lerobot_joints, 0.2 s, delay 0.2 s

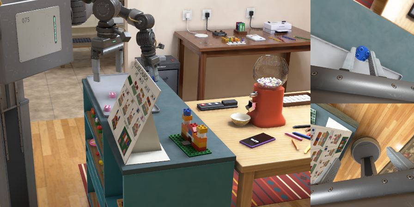R joints 141 -1 -130 108 -36 37 -161, 456 -38 363, 0 0 -100, 0 -100 0, 110. L joints 94 114 -114 109 -63 -20 -39, 201 698 107, 13 22 -97, 86 -51 0, 30. Torso joints 777. Base. Camera 1295 -1184 803, -47 81 -36, 86 51 2
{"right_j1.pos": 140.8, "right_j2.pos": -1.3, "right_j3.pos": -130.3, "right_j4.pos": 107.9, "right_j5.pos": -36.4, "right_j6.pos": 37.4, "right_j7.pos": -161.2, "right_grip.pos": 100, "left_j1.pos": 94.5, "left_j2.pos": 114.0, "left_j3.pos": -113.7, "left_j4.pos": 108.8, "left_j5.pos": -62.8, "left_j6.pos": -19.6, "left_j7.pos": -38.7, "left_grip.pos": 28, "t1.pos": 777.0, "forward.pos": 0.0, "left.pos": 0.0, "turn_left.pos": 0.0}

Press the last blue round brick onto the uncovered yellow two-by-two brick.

{"right_j1.pos": 141.0, "right_j2.pos": -1.2, "right_j3.pos": -130.3, "right_j4.pos": 107.9, "right_j5.pos": -36.4, "right_j6.pos": 37.6, "right_j7.pos": -161.3, "right_grip.pos": 100, "left_j1.pos": 93.7, "left_j2.pos": 97.7, "left_j3.pos": -112.1, "left_j4.pos": 113.6, "left_j5.pos": -69.6, "left_j6.pos": -21.7, "left_j7.pos": -14.2, "left_grip.pos": 0, "t1.pos": 775.4, "forward.pos": 0.0, "left.pos": 0.0, "turn_left.pos": 0.0}
